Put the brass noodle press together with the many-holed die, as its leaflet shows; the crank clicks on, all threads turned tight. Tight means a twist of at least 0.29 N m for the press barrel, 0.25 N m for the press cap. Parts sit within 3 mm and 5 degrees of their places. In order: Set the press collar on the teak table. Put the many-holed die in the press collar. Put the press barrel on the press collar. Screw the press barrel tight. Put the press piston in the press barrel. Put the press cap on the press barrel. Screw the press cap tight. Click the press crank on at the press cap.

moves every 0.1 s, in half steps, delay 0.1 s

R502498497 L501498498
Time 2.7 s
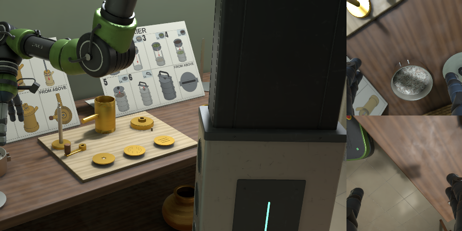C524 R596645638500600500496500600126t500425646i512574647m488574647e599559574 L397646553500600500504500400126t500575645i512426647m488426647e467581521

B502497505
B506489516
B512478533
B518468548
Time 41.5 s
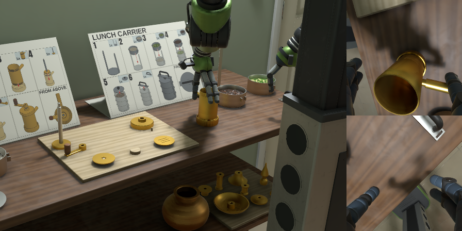C524 R604651660500600499599500487080t500451646i512548647m488548646e622585572 L534654642510596474463528589126t500575645i512426647m488426647e527573558

L615498471
L605498444
L586498418
L565500399
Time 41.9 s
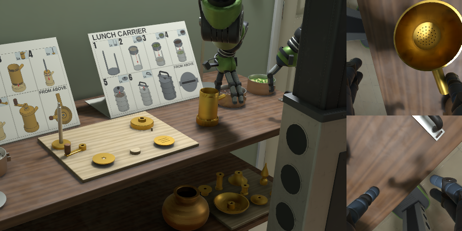C524 R605651660500600499599500487080t500451646i512548647m488548646e622585572 L554653641510596475463527589126t500576645i512426647m488426647e535572558

L533500385
L503500379
L471500382t500499501
L446500391
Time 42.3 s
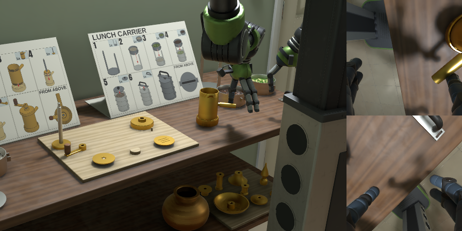C524 R605651660500600499599500487080t500451646i512548647m488548646e622585572 L562653623510596475463527589126t500576645i512426647m488426647e534580541

L418500411
L400500434
L385500465
L381500493t500499500
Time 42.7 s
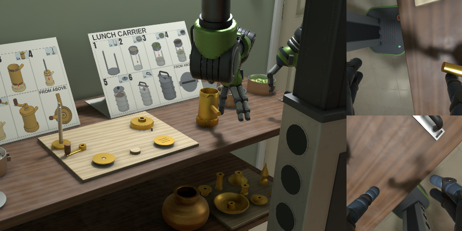C524 R604651660500600499599500487080t500451646i512548647m488548646e622585572 L548653607510596475464527589126t500575646i512426647m488426647e526586521

L386500526
L397500555
L416500581
L437500600
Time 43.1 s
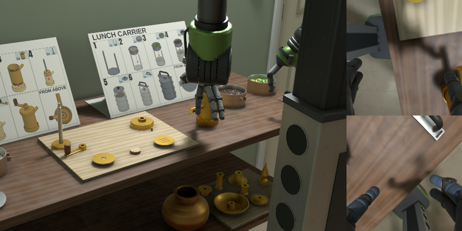C524 R604651660500600499599500487080t500451646i512548647m488548646e622585572 L531654610511596474464528589126t500574646i512426647m488426647e524585523

L468498612
L496496614t500502499
L522496602
L537496585
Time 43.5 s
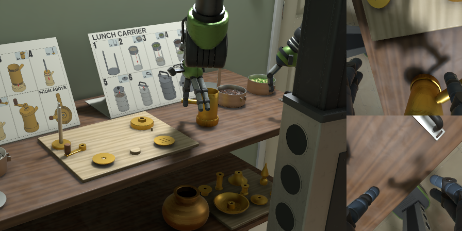C524 R604651660500600499599500487080t500451646i512548647m488548646e622585572 L524654628511596474464528589126t500574646i512426647m488426647e523581542

L533498553
hold
L506498505
Lt500501500
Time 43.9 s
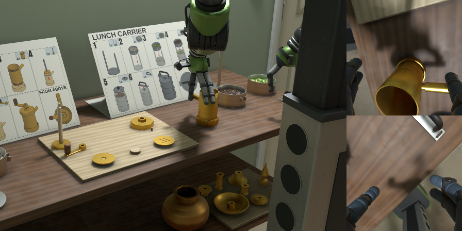C524 R605651660500600499599500487080t500451646i512548647m488548646e622585572 L529654639510596474463528589126t500575645i512426647m488426647e525575554

hold
hold
L514498509
L534498520
